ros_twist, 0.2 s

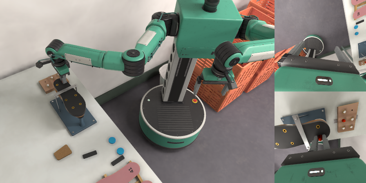R 330 -769 176, 0 0 -100, -82 -57 0, 16. L 570 -97 386, 0 0 -100, 0 -100 0, 110. Base. Camera 1189 -475 1125, -64 8 -77, 3 100 7

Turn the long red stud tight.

right_twist: {linear: {x: 0.003, y: -0.002, z: 0.000}, angular: {x: 0.01, y: -0.01, z: -0.03}}
right_gripper: {position: 0.009}
left_twist: {linear: {x: 0.000, y: 0.000, z: 0.000}, angular: {x: 0.00, y: 0.00, z: 0.00}}
left_gripper: {position: 0.110}
cmd_vel: {linear: {x: 0.000, y: 0.000}, angular: {z: 0.00}}
